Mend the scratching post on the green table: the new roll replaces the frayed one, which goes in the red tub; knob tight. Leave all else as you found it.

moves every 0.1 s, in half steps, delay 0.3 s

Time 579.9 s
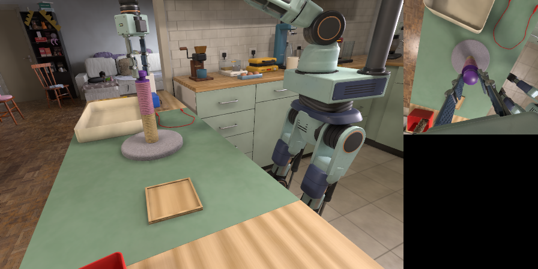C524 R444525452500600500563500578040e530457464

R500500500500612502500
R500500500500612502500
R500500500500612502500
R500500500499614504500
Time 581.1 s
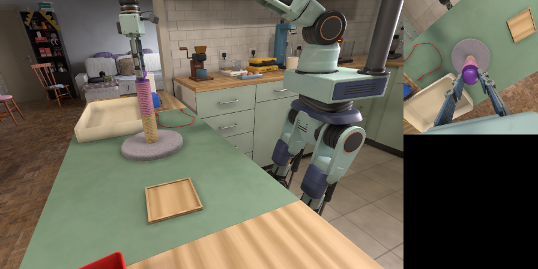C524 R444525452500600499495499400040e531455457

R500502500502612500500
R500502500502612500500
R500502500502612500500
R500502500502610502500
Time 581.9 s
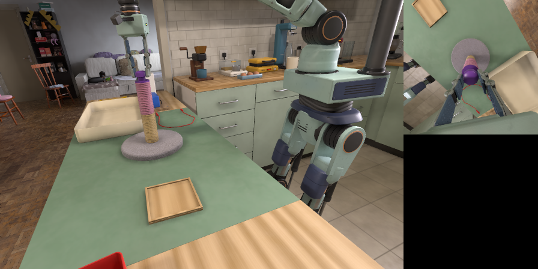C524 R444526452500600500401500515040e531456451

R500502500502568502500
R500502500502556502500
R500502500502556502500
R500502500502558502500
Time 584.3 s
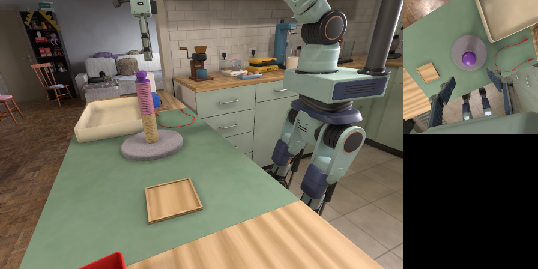C524 R455511452499600500482500598090e541442447

R540488503
R518496500
hold
R500500500
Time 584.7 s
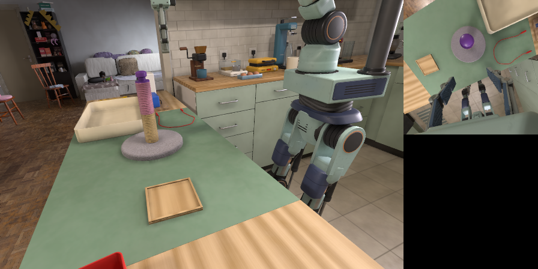C524 R470506453499600500482500598090e556428445

hold
hold
hold
hold
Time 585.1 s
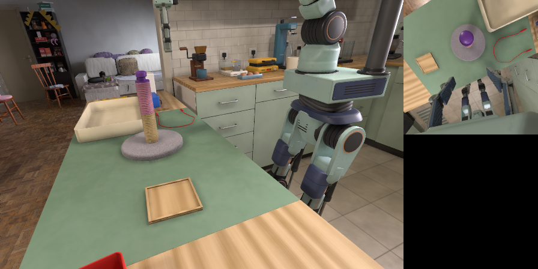C524 R471506453500600500482500598090e558427446

hold
hold
hold
hold
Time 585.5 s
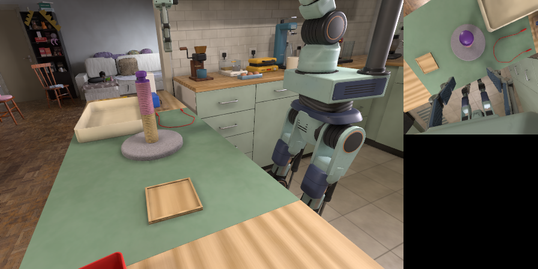C524 R471506453500600500482500598090e558427446

hold
hold
hold
hold
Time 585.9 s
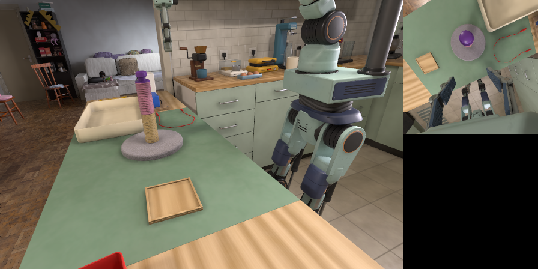C524 R471506453500600500482500598090e558427446

done
